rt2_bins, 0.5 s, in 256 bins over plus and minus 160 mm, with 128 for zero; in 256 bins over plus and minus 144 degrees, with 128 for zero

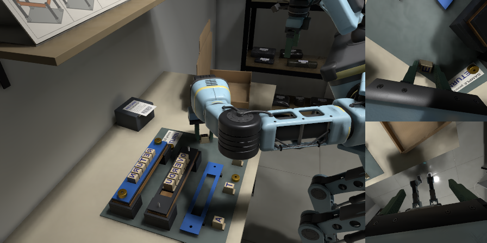R 348 -111 276, 0 0 -100, 0 -100 0, 110. L 539 229 35, 0 0 -100, 80 60 1, 40. Base. Camera 173 972 694, 43 -69 -58, -87 -49 -4

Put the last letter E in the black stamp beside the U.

0 128 128 128 128 128 128 0 128 128 127 128 128 128 204 128 128 128
